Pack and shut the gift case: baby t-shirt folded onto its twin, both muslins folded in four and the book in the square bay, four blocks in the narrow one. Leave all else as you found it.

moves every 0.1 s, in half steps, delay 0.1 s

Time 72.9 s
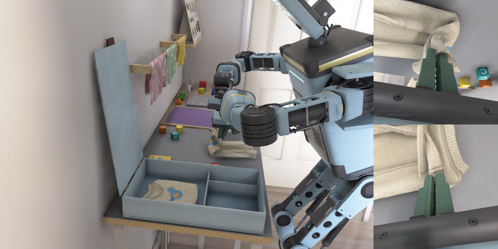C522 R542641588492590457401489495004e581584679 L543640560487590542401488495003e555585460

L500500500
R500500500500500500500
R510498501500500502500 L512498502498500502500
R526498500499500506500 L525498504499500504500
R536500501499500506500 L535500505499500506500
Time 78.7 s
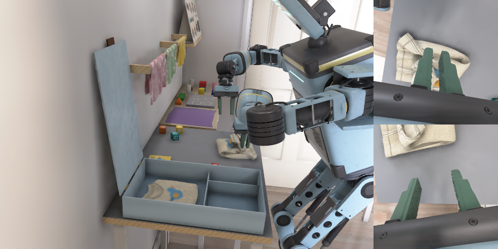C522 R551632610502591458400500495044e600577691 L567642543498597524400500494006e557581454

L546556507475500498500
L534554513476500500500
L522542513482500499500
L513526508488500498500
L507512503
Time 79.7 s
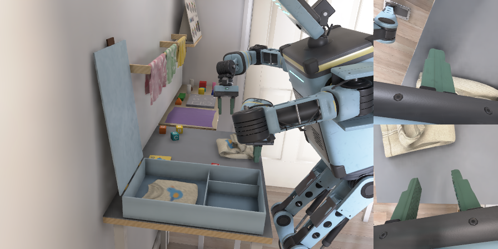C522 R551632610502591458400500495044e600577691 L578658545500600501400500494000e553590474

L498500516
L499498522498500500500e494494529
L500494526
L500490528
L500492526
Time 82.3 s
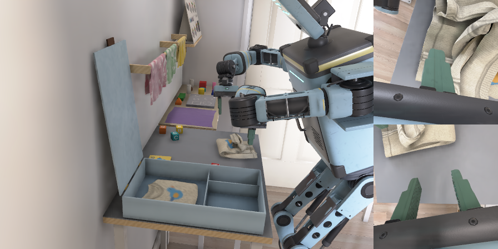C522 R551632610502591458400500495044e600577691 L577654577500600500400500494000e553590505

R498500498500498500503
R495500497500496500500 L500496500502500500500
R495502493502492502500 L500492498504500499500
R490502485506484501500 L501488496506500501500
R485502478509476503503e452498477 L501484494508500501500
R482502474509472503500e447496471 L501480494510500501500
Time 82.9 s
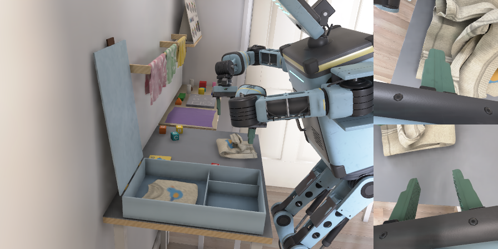C522 R550632608504592460401499488047e596577689 L578652576500600502400500494000e553590503

R484504474509472503500 L501478492510500501500
R484504474509472503500 L501478494508502501500
R482504474510470502505 L501478492508500501500
R482502474510470502500 L501478490510500501500
R482502476509472503500 L498478486510500501510
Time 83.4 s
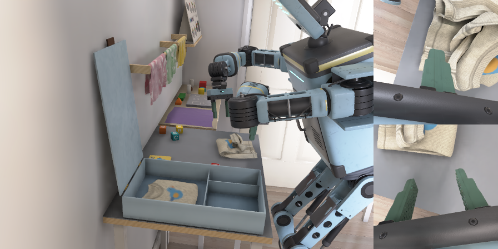C522 R545633600512595472409499458055e579577678 L578645574499599512400499495000e551587494

R487504480507474505500 L494478475510500501508
R493504483507474505500 L488476459512500500513
R500504486507474505500 L480476444514500500500
R502504488505476505503 L474476433514500500511e509484396
R504504489505478505500 L471476425512500500500
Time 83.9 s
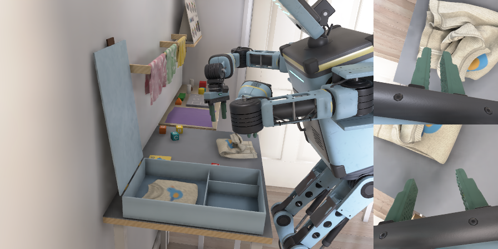C522 R542634595514597482423500437056e572578672 L574639563498597524400500495021e552585474

R505504491505476503500 L470476424512500500510
R505504491505476503500 L472476423514500500500
R505504491505478505500 L472476423514500500508
R505504491505478505500e488492488 L473476425512500500500
R505504493505480503503 L474478431512500500503
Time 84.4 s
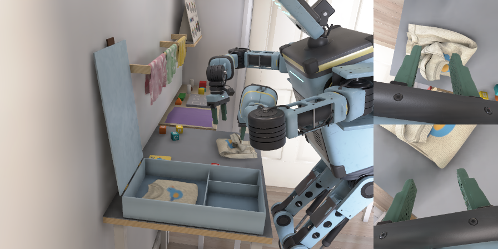C522 R544635592513599489438500421058e568577668 L567632542498593537400500495041e564582442

R503504493503484504500 L480482448508500501500
R501502496500490502500 L487490468506500501500
R502502500500496500500 L494496487
hold
hold
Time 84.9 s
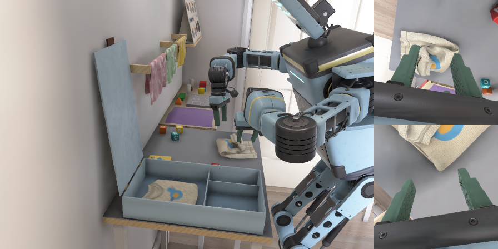C522 R544636591512599492447500415061e567577666 L563629532497590543400500495044e572581432

hold
R501502496500496502500
R501504494500490502500
R504506487501484504500
R505510481501478506500
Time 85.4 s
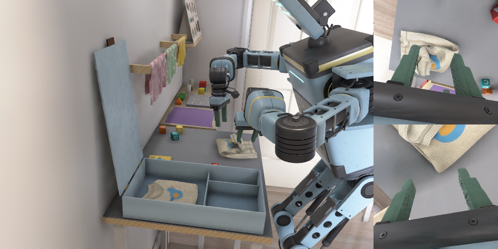C522 R545637590511599494453499412061e566577665 L563629532497590543400500495044e572581432

R507512479503474506500
R507512479503472506500
R505512477501472506500
R507514477501472506500
R507514479501472508500
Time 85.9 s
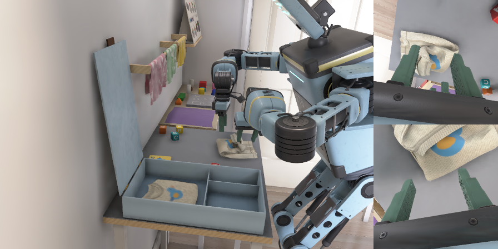C522 R546640584507600497475499403061e563578660 L563629532497590543400500495044e572581432

R507512477501472508500
R507512477501474506500
R507516479501474506500
R507526481501478506500e491506479
R510534482501486504500
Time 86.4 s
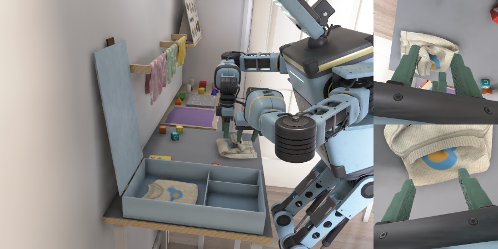C522 R548645578500600500503500400061e559581653 L563629532497590543400500495044e572581432

R508532487500494502500
R507528493500498500500
R504514497
hold
hold
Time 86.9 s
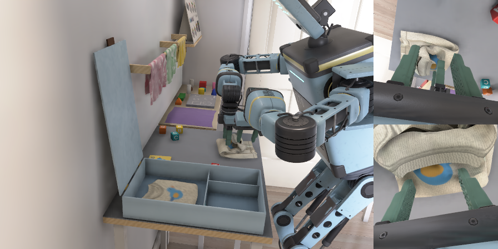C522 R550651576499600500506500400061e559584651 L563629532497590543400500495044e572580432

hold
R504500499
R510500501
R516500502
R523502503
R529502502500500498497
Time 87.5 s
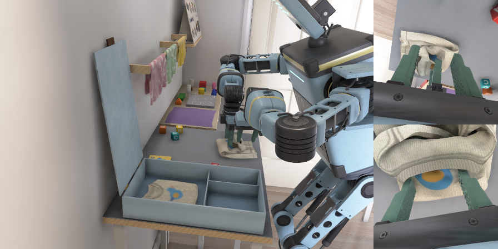C522 R553651576499600500506500400061e559584651 L563629532497590543400500495044e572580432

R529500502500500498496
R529500502
R528500500500502500503
R528500500
R530498500
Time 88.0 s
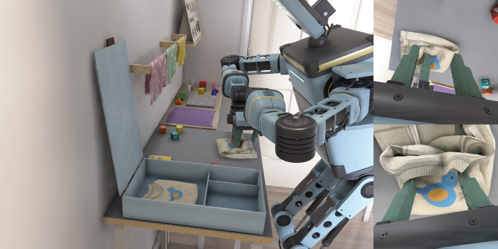C522 R561651576500600500505500400060e560585652 L563629532497590543400500495044e572580432

R530498500
R530500500
R528500500
R528500500
R528502500
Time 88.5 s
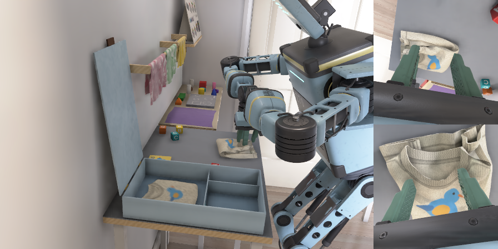C522 R569651576500600500505500400060e560587652 L563629532497590543400500495044e572580432

R528502500
R528502500e497500494
R530502500
R530502500
R528502500
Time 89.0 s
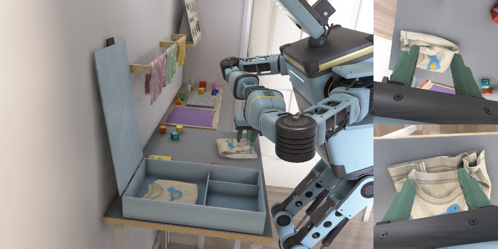C522 R578652576500600500505500400060e559588650 L563629532497590543400500495044e572580432

R526498500
R525494502
R516494502
R510496501
hold
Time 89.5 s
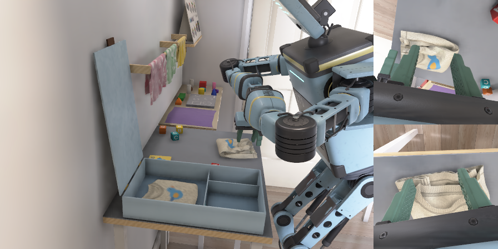C522 R583651576500600500505500400060e559589649 L563629532497590543400500495044e572580432

R502498500
hold
hold
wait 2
R493492505 L495500507498500498500
R484484513 L489502518494500499504
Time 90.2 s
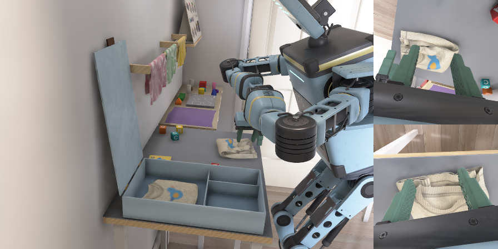C522 R583650576500600500505500400060e559589648 L563629532498591542400500495044e572580432

R472472526500498500500 L481506533490500499500
R461462536500500500500 L476508546488500500500e451490564
R460462542500508498500 L475510552488500498500
R462470546499516496500 L475512552487500496503
R465478550499522492500 L477516550485500494500
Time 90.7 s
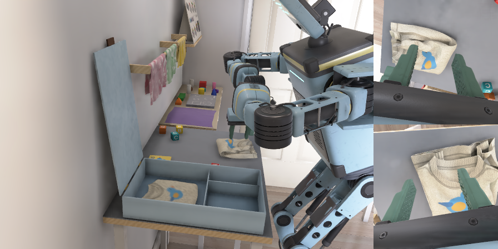C522 R573641586502600499499499400060e565580663 L556631545500595532400502495051e559579450

R467482551499524490500 L479518550485500494500
R469486551499526492500 L479518550487502494500
R469488551499528492500 L481518547489502494503
R469486551499528490500 L481518547487500496500
R469486551499526490500 L481518547487500496500
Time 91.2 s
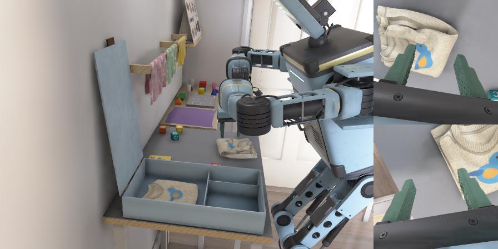C522 R566637599509600496477499403060e575577675 L551636557506598520400507495054e553580467

R471488551499526492500 L483516547487500494500
R473488549499528492500e537486529 L484518543487500494500
R474488544497528492500 L487516534491502497500
R477490538497526492500 L492514526496502499500
R482490531495526493500 L494514517
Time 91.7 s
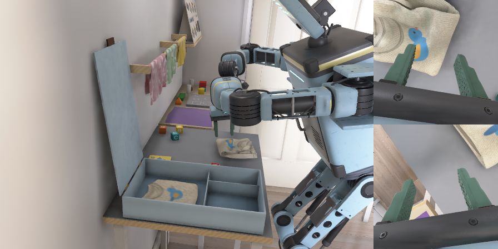C522 R557633614516598490450499413060e588574685 L547640569510599509401511495054e550581488

R484490527495528493500 L498514512
R486492526495528493500 L499514510
R486492526495528493500 L499514508
R484492527495526493500 L499512508
R483492525495526495500 L499512510
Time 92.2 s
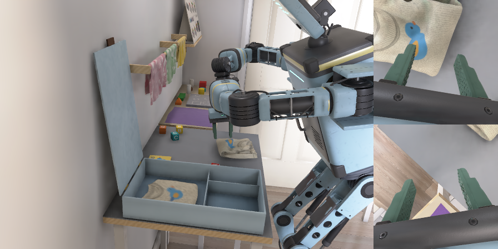C522 R553631621519596479429499430060e595573689 L546644572510599509401511495054e550583491

R485492524495526495500 L499512510
R487492524495524495500 L499512508
R489494518495518495500 L499510506
R493496509497512496500
R497498505 L500502502
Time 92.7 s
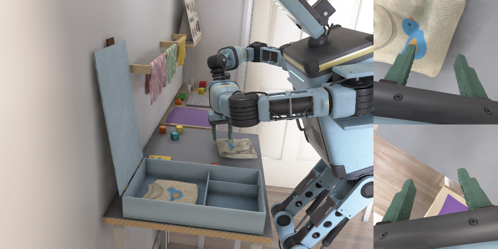C522 R550629626519594472417500444060e599573691 L546647574510599509401511495054e551585493

hold
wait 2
L500502500
L500506498
L500512498
L500518500
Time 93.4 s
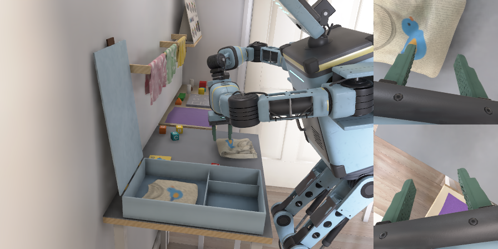C522 R550629627519594472416500445060e599573691 L546648574510599509401511495054e551585493

L500522500
L500522500
L500520500500498500500
L500520500
L500520500
